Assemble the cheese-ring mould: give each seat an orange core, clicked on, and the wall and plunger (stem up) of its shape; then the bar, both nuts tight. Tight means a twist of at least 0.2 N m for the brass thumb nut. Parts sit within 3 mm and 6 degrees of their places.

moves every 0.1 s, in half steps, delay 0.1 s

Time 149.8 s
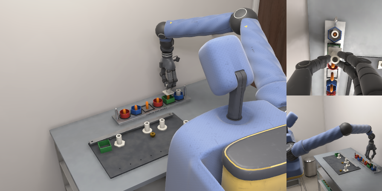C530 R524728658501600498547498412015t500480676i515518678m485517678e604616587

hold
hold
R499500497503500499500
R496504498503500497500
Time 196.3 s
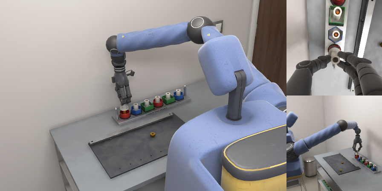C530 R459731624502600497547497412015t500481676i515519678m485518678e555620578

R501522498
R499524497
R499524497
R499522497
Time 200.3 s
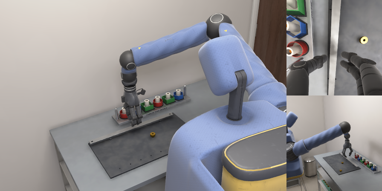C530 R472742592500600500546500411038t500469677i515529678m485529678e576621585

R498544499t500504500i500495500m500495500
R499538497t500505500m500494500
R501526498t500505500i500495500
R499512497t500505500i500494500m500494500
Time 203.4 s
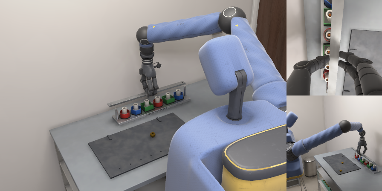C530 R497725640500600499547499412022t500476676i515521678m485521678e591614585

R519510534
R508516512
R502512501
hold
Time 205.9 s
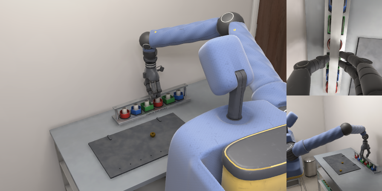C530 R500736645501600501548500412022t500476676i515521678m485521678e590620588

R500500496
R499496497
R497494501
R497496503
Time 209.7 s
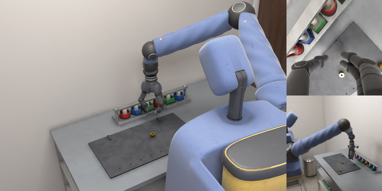C530 R499736602500600501595500468035t500471677i515528678m485528678e599607583

R494514424498464499500e494496498
R495514421498464499500e492498499
R494514418500464500500e490498498
R494518418499468502500e489502500
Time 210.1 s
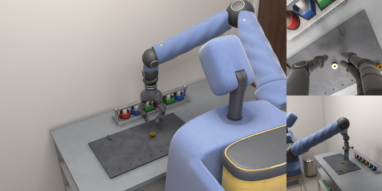C530 R498740586500600501600500494035t500471677i515528678m485528678e596605582

R496520425498474499500
R498522452498484499500
R499524476498492499500
R499516493
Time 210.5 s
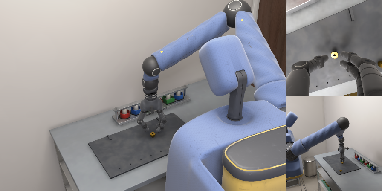C530 R498745575500600501600500508035t500471677i515528678m485528678e594606582

R499504497
hold
hold
R501512498
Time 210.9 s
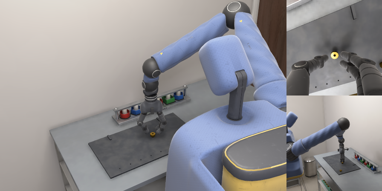C530 R498746575500600500600500508035t500471677i515528678m485528678e593607582

R501526498t500505500i500495500m500495500
R501530498i500494500
R498524499t500506500i500494500m500495500
R499512497t500506500i500494500m500494500
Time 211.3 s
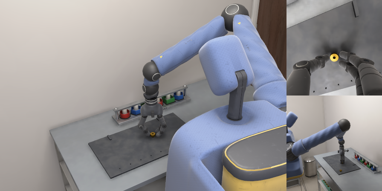C530 R498752575500600500600500508026t500476677i515523678m485524678e592611584

Rt500506500i500494500m500495500
Rt500500499i500494500m500494500
R499498497t500499500i500499500m500494500
Ri500499499m500494500
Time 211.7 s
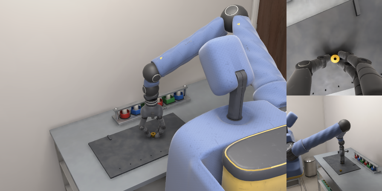C530 R498752575500600500600500508019t500477677i515520679m485518678e592611584

Rm500494500
Rt500504499i500496499m500499499
Rt500508497i500493498m500497498
Rt500507497
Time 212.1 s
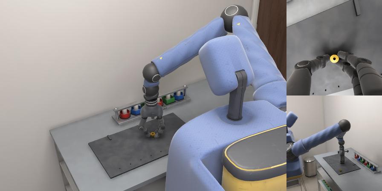C530 R498752575500600500600500508018t500477677i515519678m485516678e592611584

Rt500507497m500495498
R499496497t500507498i500494498
R498484499
R495468502500498500500i500493498
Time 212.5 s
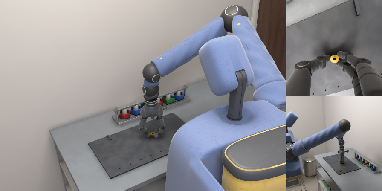C530 R498752575500600500600500508017t500478676i515518678m485516678e592611584

R481454514502490501500e497472486
R466448525500480500500e482468482
R453454537500472500500t500508497i500492498m500494498e466474482
R445466545500466500500t500509496i500492497m500493497
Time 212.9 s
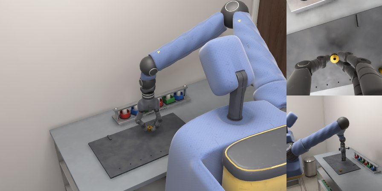C530 R493743579500600500598500518017t500478677i515518678m485516678e591606581

R445472545502464501500t500510496i500491497
R449474542502464501500
R452474539502464501500
R453476537502464501500t500509497
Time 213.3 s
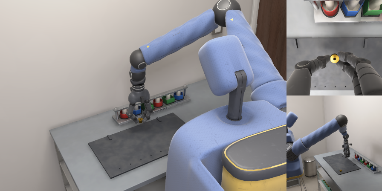C530 R480737590500600500588500547016t500478676i515518678m485516678e579601577

R453476535503464499500
R453478535503462499500
R453476537502464501500
R455476538502464501500
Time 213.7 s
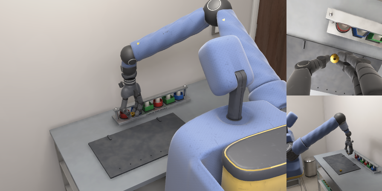C530 R470732598500600500572500569016t500478676i515518678m485516678e569599573

R454476540502464501500
R452476539502464501500
R446476543502464501500
R441478545502464501500
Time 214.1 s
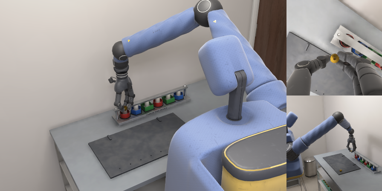C530 R461728606500600500554500584016t500478676i515518678m485516678e561598569

R445486545502468501500
R452494539502476501500
R468506526502486501500
R485516511
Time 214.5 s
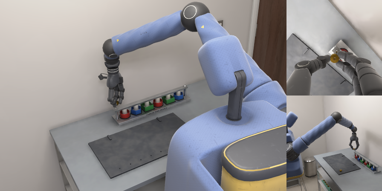C530 R450727616500600500534500594016t500478676i515518678m485516678e545602564

R495512502
R499504497502500501500
hold
hold
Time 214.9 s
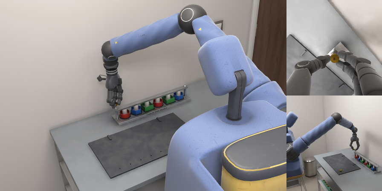C530 R449729617500600501534499594016t500478676i515518678m485516678e544603564

hold
R502500501
R503504503
hold
R500502500
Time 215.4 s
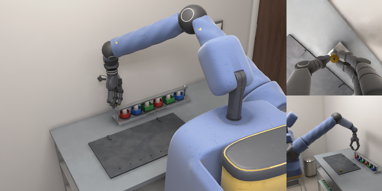C530 R449730617500600501534499594016t500478676i515518678m485516678e545603564

R499502497
R499506497
R499506497
R501506498
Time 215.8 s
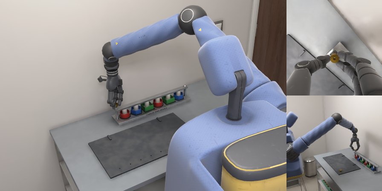C530 R449731618500600501534499594016t500478676i515518678m485516678e544604565

R501506498
R499506497
R499506497
R499506497
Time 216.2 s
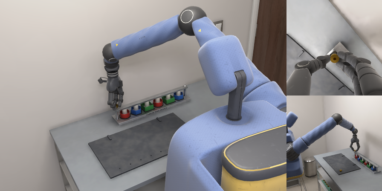C530 R449733618500600501534499594016t500478676i515518678m485515678e544605565

hold
R499498497
hold
R499498497
hold
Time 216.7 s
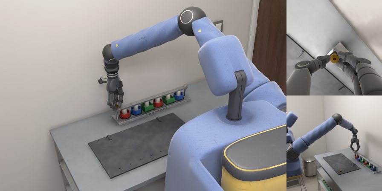C530 R449733618499600501534499594016t500478676i515518678m485515677e544605565

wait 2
R501498498
R503498499498508499500i500491496m500495498
R500498500498544499500
R500500500498584499500e515558538
R503498499500604500500
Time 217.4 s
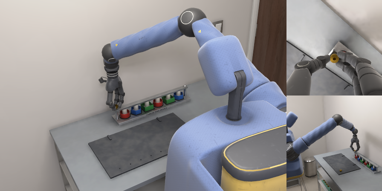C530 R449733618500600500561500579016t500478676i515517678m485515677e546610569

R503498499500606500500
R503498499498600499500
R503498499498592499500
R503500499500592500500i500493498m500497500e498534514
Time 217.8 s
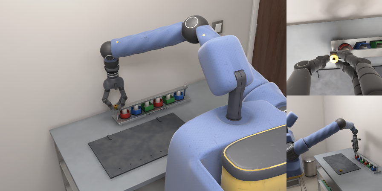C530 R449733618499600500597501526016t500477677i515516677m485514677e549617574

R502498501500600500500
R503498499498606499500
R504500500498606499500
R504500500499604497500
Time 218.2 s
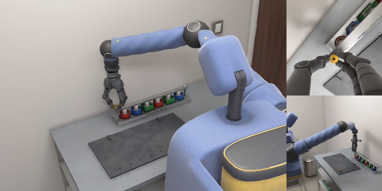C530 R449733617499600500584501446016t500476677i515516677m485514678e552626579

R506500500499604497500
R504500500499602497500e497534507
R504500500498604499500
R507500499501604498500
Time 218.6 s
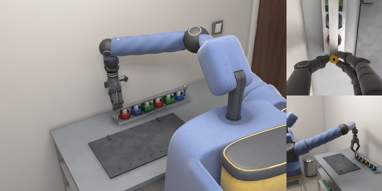C530 R449733618499600500533500405016t500477677i515515677m485515678e552631580

R507500499501600498500t500512496i500495498m500495498
R505500498498598499500e493530506
R505500498498600499500e495518502
R505500498498600499500t500510496i500494498m500492497e494508500
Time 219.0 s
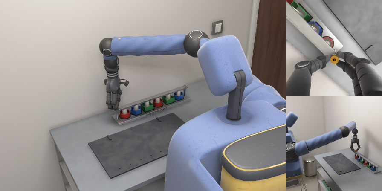C530 R449733618499600500452500412016t500479676i515516677m485517679e553637583

R503500497498598499500e492508499
R503500497499598497500e493510497
R503500497501598498500e490508498
R503500497500598500500e496506500
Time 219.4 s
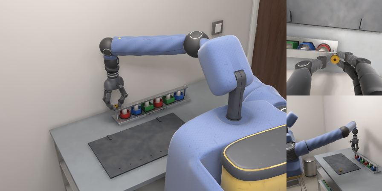C530 R449733618499600500406499466016t500479676i515517678m485518678e553637583

R503500497498600499500e492508499
R503500497498600499500e490506498
R503500499498598499500t500508498i500491497m500490497e492506499
R503498499500598500500e494506500
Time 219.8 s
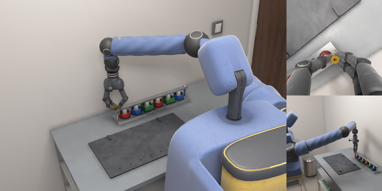C530 R449733618499600500404499529016t500479676i515518678m485518678e553637583

R503500499501598498500e493506497
R503500499499598497500e489506495
R503500499498596499500t500507498i500493498m500493498e490508498
R504500500500564500500t500503499i500497499m500497499e496500498
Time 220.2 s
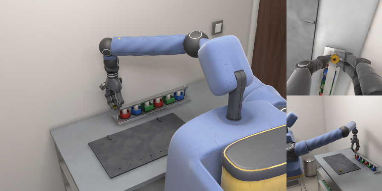C530 R449733618500600500455500589016t500479677i515517678m485517678e552637582

Rt500500499i500501500m500501500
R504498500500502500500t500498500i500502500m500502500e495492496
R504496500500494500500t500497500i500503500m500504500e493496497
R501494498500464500500t500497500i500504500m500505500e491492494
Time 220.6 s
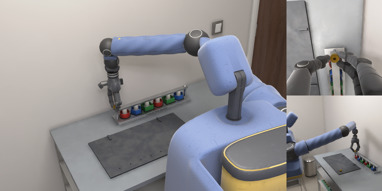C530 R450733618499600500463500593021t500476677i515521678m485519678e553635582

R499496497500426500500t500494500i500507500m500509500
R499496497502404501500t500496500i500507500m500507500
R498496495502398501500t500498500i500504500e486476488
R500496496503400499500
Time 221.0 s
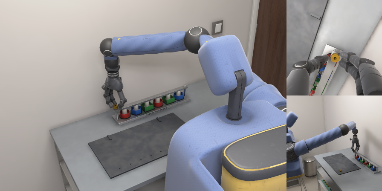C530 R450733618499600500415500552033t500471677i515527678m485527678e552630580

R499496497503400499500
R499498497500398500500e487474484
R499498497500396500500
R499496497502394501500
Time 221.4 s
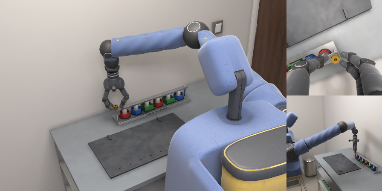C530 R450733618500600500401500489033t500471677i515528678m485527678e551625578

R499496497502394501500e484468481
R499496497502394501500
R497496497502392501500
R499498497502390501500e478468474
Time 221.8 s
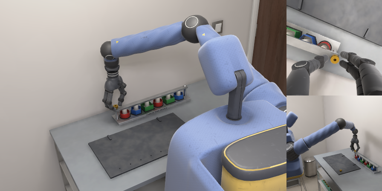C530 R450733618500600500438500421033t500471677i515528678m485527678e549617574

R499498497502388501500
R499496497502388501500
R499496497502388501500
R499496497502390501500e473466465
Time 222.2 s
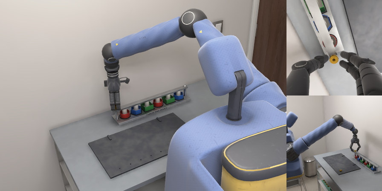C530 R450733618499600500517500402033t500471677i515527678m485527678e546608568

R500498496502390501500
R500496496502390501500
R499498497502394501500
R498496499502400501500e478492480
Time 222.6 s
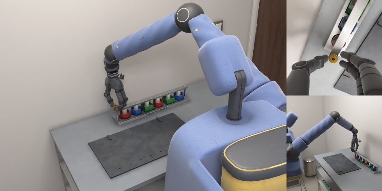C530 R450733618500600500589500454033t500471677i515527678m485527678e540599558

R499496497502404501500e488502493
R501498498502404501500e495508502
R501498498502404501500e496510505
R499498497500404500500e496510505
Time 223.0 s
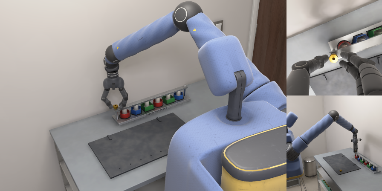C530 R450733618499600500597500524033t500471677i515528678m485527678e539597557

R499498497500404500500e496510505
R499498497502404501500e496510505
R499498497502402501500t500503500i500497500m500497500e496510505
R499498497502402501500t500505500i500494500m500494500e496510505
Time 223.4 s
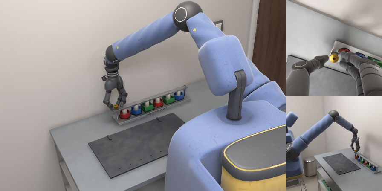C530 R450733618499600500564500576033t500472677i515527678m485527678e539598557

R501498498503404499500t500505500e494510504
R502498496501426498500t500505500i500494500m500494500e496514505
R499500497500462500500t500501500i500494500m500494500
Ri500494500m500494500e500516511
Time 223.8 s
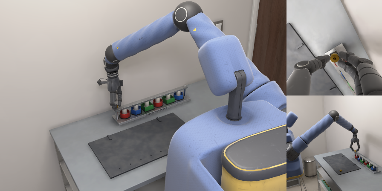C530 R450733618500600500508500600021t500477677i515520678m485520678e539598557

R501500498i500499500m500494500
Rm500494500
Rm500494499
Rt500503499i500497499m500498499
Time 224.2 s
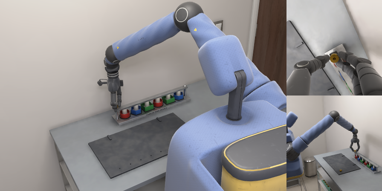C530 R450734618499600500508500600019t500476677i515520679m485515679e539599558

R499498497500524500500t500506498i500494498m500497498
R499498497500568500500t500508497i500492497m500495497
R499498497498598499500t500508497m500494497
R499498497498608499500t500509497i500493498m500493498
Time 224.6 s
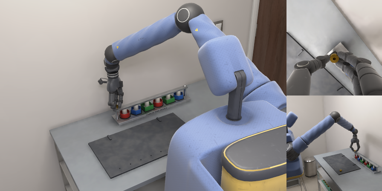C530 R450734618499600500539500592017t500477676i515518678m485514678e541600560

R500496500500610500500t500510497i500492498m500493498e520554542
R501496498500610500500
R502498501498610499500m500493497
R502498501498608499500
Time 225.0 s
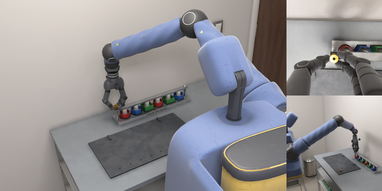C530 R449734618499600500597501525016t500476677i515516678m485513678e547612570

R500498500499610497500
R502498501499610497500
R502498501500608500500
R504498502500606500500
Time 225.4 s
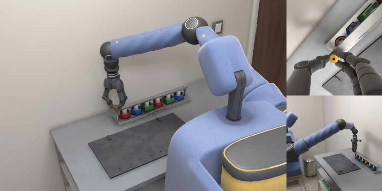C530 R449734617499600500590501455016t500476677i515516678m485513678e549618575

R504498502498604499500
R504498500499604497500e495538511
R506498500499604497500
R504498500498604499500t500511496i500496498
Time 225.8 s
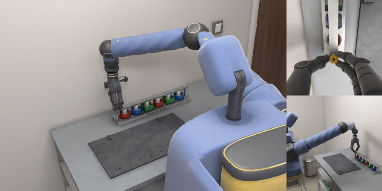C530 R449734618499600500523500403016t500476677i515515678m485514678e551628579

R506500500500604500500
R507498499501602498500
R505498498499600497500e494530504
R505498498498598499500
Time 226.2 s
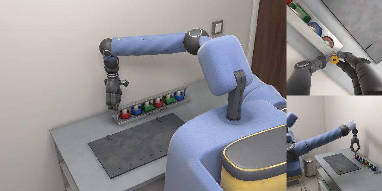C530 R449734618499600500450500414016t500478676i515516678m485516678e552635582

R505498498498596499500e494524504
R505500498498594499500e493516501
R503498497501594498500e490510498
R503498497501596498500e488508497
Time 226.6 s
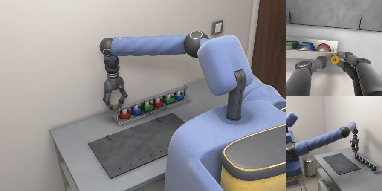C530 R449734618499600500405499468016t500479676i515518678m485517679e553638583

R503500497498594499500t500507498i500492498e494504498
R503498497498594499500e494504498
R503498497498594499500m500488496e490504498
R503500499501596498500e491504496
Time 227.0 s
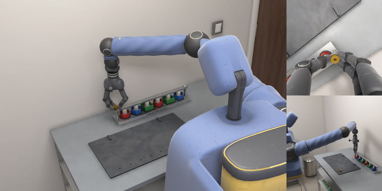C530 R449734618499600500404499528016t500479676i515518678m485517679e553638583

R503500499501596498500m500487495e491504496
R503498499500594500500e492506499
R503500499498572499500t500504499i500496499m500494498e493502497
Rt500501500i500501500m500501500
